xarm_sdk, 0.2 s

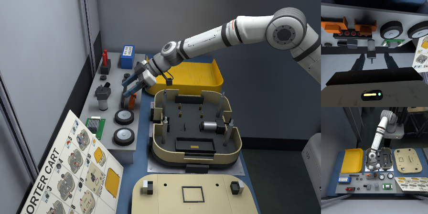R 860 -148 186, 73 25 -64, -34 94 -1, 57. Base. Camera 644 647 769, 8 -77 -63, -99 -14 6
arm.set_servo_cartesian([860.3, -148.2, 186.5, -178.8, 50.4, -159.3])
arm.set_gripper_position(443)
base.move(0.0, 0.0, 0.0)

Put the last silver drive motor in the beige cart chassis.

arm.set_servo_cartesian([896.1, -148.9, 157.3, -180.0, 58.4, -159.6])
